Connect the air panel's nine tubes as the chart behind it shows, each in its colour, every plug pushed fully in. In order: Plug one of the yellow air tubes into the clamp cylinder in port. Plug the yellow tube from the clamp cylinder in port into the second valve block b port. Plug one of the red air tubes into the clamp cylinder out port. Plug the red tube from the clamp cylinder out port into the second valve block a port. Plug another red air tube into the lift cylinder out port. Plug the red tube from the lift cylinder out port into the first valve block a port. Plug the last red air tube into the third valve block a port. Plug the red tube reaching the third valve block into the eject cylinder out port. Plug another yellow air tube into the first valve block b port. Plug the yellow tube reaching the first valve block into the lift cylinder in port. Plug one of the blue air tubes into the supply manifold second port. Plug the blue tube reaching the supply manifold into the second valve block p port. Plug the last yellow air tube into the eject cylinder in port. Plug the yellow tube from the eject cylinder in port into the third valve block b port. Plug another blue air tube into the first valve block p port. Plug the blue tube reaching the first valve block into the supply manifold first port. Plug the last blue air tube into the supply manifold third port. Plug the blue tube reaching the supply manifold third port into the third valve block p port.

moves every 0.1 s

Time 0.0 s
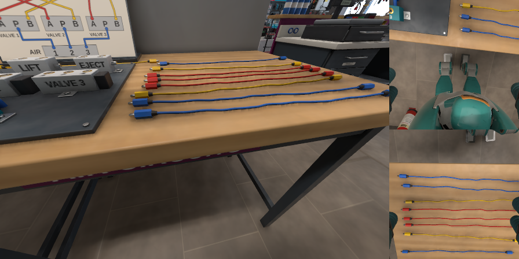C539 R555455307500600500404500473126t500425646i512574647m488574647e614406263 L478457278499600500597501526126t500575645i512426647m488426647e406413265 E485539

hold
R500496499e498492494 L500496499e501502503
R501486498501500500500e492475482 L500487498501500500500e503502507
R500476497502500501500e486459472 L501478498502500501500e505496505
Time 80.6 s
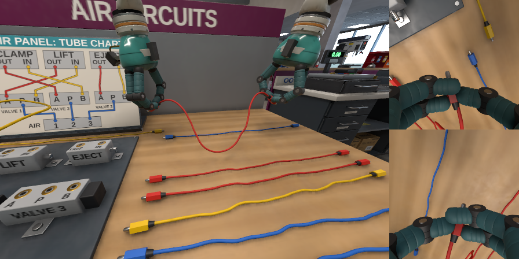C526 R551519343477597509551520416000t500492629i512500628m488514631e608453277 L476521335513599507531489595000t500511630i512498627m488489631e409456286 E500526

R453482506501512513500 L480480530503491487500t500489493m500514491
R454482505501512513500 L481480529504491488500t500488493i500503499m500516491
R454482505500512513500e488496506 L481480529504491488500t500489493i500501500m500515491
R454482505501512513500e487495507 L481479530503491487500t500493496i500499501m500513493
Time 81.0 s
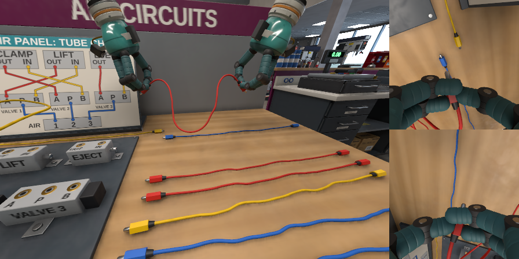C526 R532511345463592514533527409000t500492629i512500628m488514631e603451281 L469513347528595513517481597000t500510630i512500626m488489632e402457282 E500526

R453482505501513513500e487496507 L480480530503491487500
R453483504500513513500e485497507 L480481529503491487500
R454481505501512513500t500511494i500496497m500485492e484496507 L482479529504491487500t500492495
R453481505501512514500e483495507 L481479529504491487500
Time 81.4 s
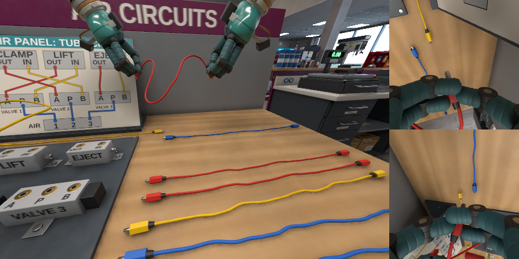C526 R509502347448582525506532406000t500492629i512500628m488514631e596450284 L460503362546586524497475597000t500511630i512499627m488489632e400458280 E500526

R454484505501512513500t500512493i500495496m500485491 L481483529503492488500
R454481506501512513500t500511493i500496497 L482480529503492488500
R457483504501511512500 L483481527503492488500
R466487503501509510500 L486486521503493491500
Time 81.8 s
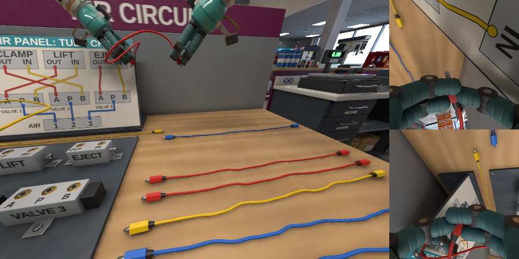C526 R488494349438571535483532407000t500492630i512500628m488514631e587447287 L452494374557575533480473594000t500511630i512499627m488489632e402460282 E500526

R477491502501507507500 L491491514502495494500
R489496502 L493496510m500515491
R496500502 L495501507t500491493i500502499m500516490
Lt500488490i500503498m500515492
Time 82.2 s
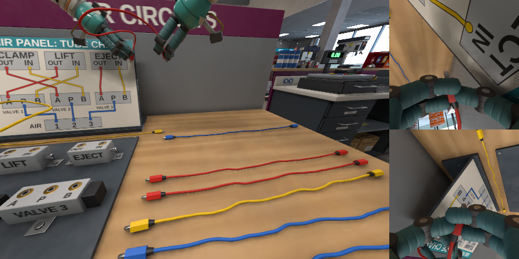C526 R482491350437566539475531408000t500492630i512500628m488514631e583445289 L450491378560571538475471592000t500509631i512498627m488488632e402461283 E500526

Lt500487489i500505497m500517491
L496503506498500499500t500486487i500506496m500519489
L496503505t500485486i500507496m500521488
R499502504
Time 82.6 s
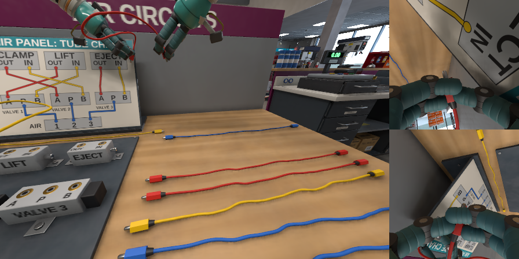C526 R482491350437566539476531408000t500492630i512500628m488514631e583445289 L450491378560570539474471592000t500508631i512499627m488487633e401461283 E500526

R498502505
hold
hold
hold
B499500503
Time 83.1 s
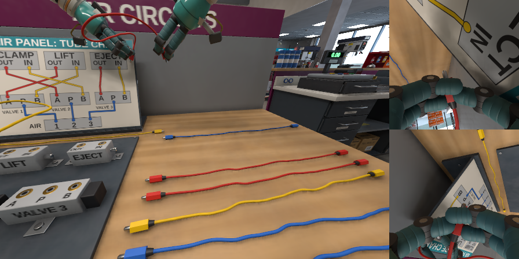C526 R482492350437566539476531408000t500492630i512500628m488514631e582446289 L450491378560570539474470592000t500507631i512500627m488487633e401461283 E500526

B496502511
Rt500510494m500484490 B490504525
B485506540
R498499498500500500500 Lt500486486i500505496m500520488 B480508553
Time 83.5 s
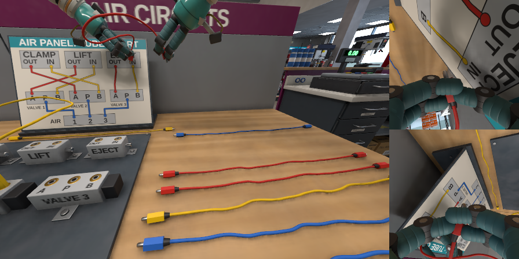C526 R482492351437567539476531408000t500492630i512500628m488514631e582445288 L449492379560571538474472592000t500508631i512500627m488487633e403461282 E500526

L500497497t500489490i500502498m500517491 B476509562
Lt500492493i500499500m500513493 B473509568
R500500499 Lt500493494i500498501m500512494 B473509571
B473510572
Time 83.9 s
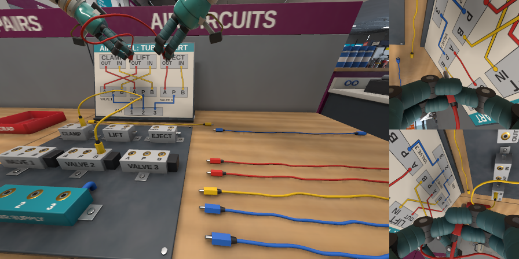C526 R482492351436567539476531408000t500492630i512500628m488514631e579446289 L449491379560571538474473593000t500509630i512499627m488488633e400461279 E500526

B475509568
Lt500491493i500501500m500513494 B477508561
Lt500489491i500502498m500514492 B480507551
Lm500515492 B485506540
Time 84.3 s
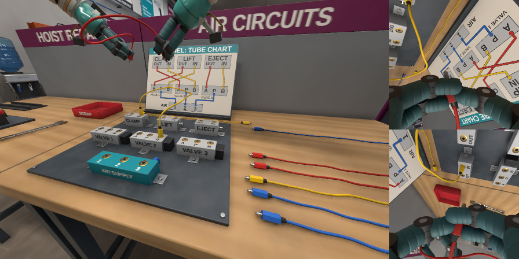C526 R482492350437567539476531408000t500492630i512500628m488514631e583446288 L449491379560570538474473593000t500509630i512499627m488488633e403461283 E500526

Lt500491493i500500499m500513494 B491504526
Lt500493494i500499501m500511495 B496502511
hold
hold
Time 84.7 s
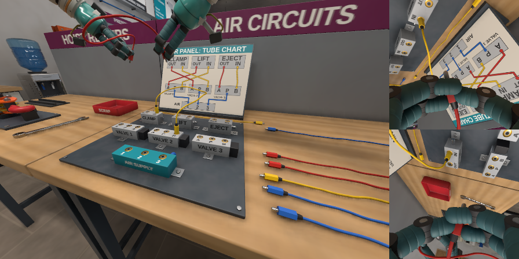C526 R482492351437567539475531408000t500492630i512500628m488514631e583446288 L450491379560571537474473593000t500509630i512499627m488488633e403461283 E500526

Lt500491493i500501500m500513494
Lt500489492i500502499m500514493
Lt500488490i500503498m500515492
Lt500491493i500500499m500512494
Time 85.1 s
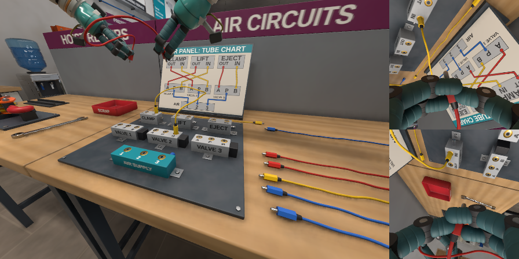C526 R482492351436567539476531408000t500492630i512500628m488514631e583446288 L449491379560571537474473593000t500509630i512500627m488488632e403461283 E500526

Lt500493494i500499501m500511495
hold
hold
Lt500492493m500511494
Lt500490492i500501499m500513493
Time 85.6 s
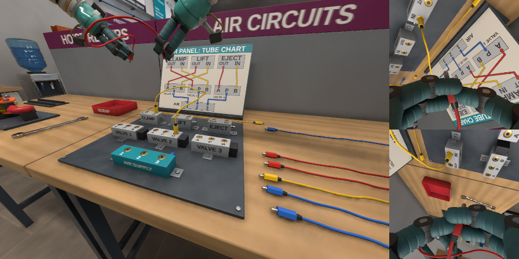C526 R482492351436567539476531408000t500492630i512500628m488514631e583446288 L449491379560571537474473593000t500509630i512499627m488488632e403461283 E500526

R499503501 L501504500t500488490i500502498m500514492
R496510502 L502511501t500488491
R492519504 L503522501t500490493i500501500m500513494
R490526506 L505532502t500491494i500500501m500512495
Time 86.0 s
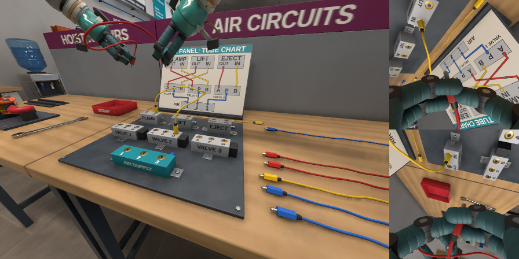C526 R480496351436567539476531408000t500492630i512500628m488514631e580448289 L450496379560571537474473593000t500509630i512499627m488488632e403463283 E500526

R490524505 L507540502499500499500
R493515503 L508543502
R497507501 L508543502
R499503500 L507542502499500500500
